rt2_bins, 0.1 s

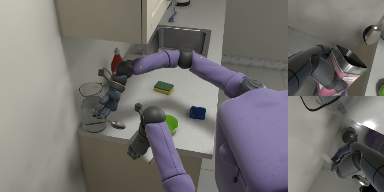R 658 -256 211, 60 79 -13, -6 -12 -99, 0, tips 17 35 104, 26 46 105, 7 46 105. L 488 -119 171, -33 -59 -74, -68 -40 62, 67, tips 16 0 106, 26 -83 106, 7 -83 106. Camera 551 641 929, -7 -81 -58, -100 8 0

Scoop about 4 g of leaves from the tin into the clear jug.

0 122 133 125 128 127 126 255 128 128 128 128 128 128 128 128 128 128 128 128 128 128 127 92 128 128 128 128 128 128 128 128 128
